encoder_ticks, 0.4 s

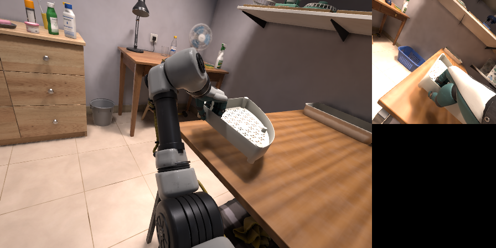R joints 102 0 59 -52 -100 46, 748 -370 836, 10 -29 -95, 31 -90 31, 0, tips 16 38 123, 21 50 126, 3 48 124, -13 46 121, -27 48 109. Torso joints 12. Base. Head -28 2. Camera 336 -45 1062, 75 -47 -47, -41 -88 23
3211,2051,2725,1460,909,2572,0,16,38,123,21,50,126,3,48,124,-13,46,121,-27,48,109,12,0,0,2048,1729,2066

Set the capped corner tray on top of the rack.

3219,2047,2736,1462,921,2545,0,19,70,107,19,30,116,4,42,121,-12,42,119,-27,47,109,13,0,0,2048,1729,2066
